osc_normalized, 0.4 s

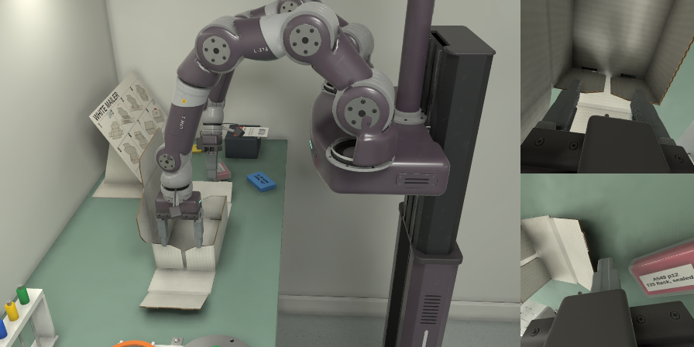R 441 -284 888, 0 42 -91, 0 -91 -42, 0. L 445 120 938, 1 0 -100, -100 1 -1, 71. Base. Camera 178 1079 1650, 7 -87 -48, -100 -7 -2

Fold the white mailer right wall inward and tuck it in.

[0.006, 0.163, 0.034, 0.000, 0.000, 0.000, 1.00, 0.000, 0.000, 0.000, 0.000, 0.000, 0.000, -0.51, 0.000, 0.000, 0.000]
